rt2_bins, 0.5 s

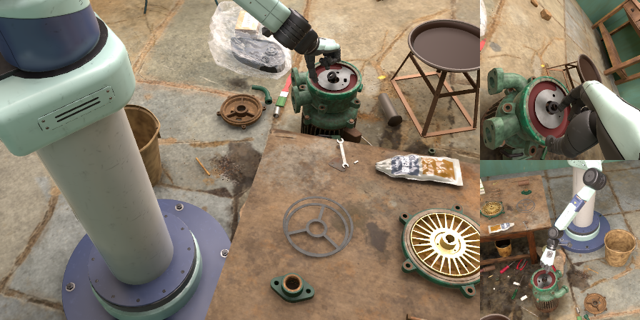R 663 74 351, 10 -18 -98, 96 29 4, 30, tips 15 15 124, 15 77 125, 6 43 75, -10 40 66, -21 39 60. Camera -54 -648 1187, 32 55 -77, 82 -57 -6

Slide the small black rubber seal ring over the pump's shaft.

0 137 132 127 103 112 190 210 129 138 127 129 116 126 128 128 127 128 128 128 128 128 127
